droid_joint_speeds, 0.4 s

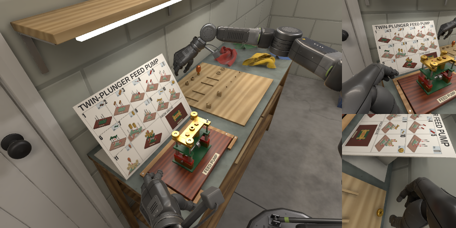R joints 103 60 -89 63 102 -54 -55, 657 -468 128, 30 -28 -91, 68 73 0, 18, tips 15 24 125, 15 70 126, 6 43 74, -10 40 66, -22 39 60. L joints 82 60 -66 105 105 -45 20, 519 137 152, -13 -60 -79, -89 43 -18, 96, tips 15 12 123, 21 -106 124, 4 -106 125, -13 -107 122, -28 -104 102. Torso joints 195. Base. Camera 426 362 610, 26 -71 -65, -96 -28 -8

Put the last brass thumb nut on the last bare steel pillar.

[-0.33, -0.32, 0.20, -0.72, 0.27, 0.11, -0.70, 0.80, 0.000, 0.000, 0.000, 0.000, 0.000, 0.000, 0.000, 0.000, 0.000, 0.000, 0.000, 0.000, 0.000, 0.000, 0.000, 0.00, 0.00, 0.00, 0.01, 0.00, 0.00, 0.00, 0.00, 0.000, 0.000, 0.000, 0.000, 0.000, 0.000, 0.000, 0.000, 0.000, 0.000, 0.000, 0.000, 0.000, 0.000, 0.000, 0.000, 0.000, 0.000, 0.000]
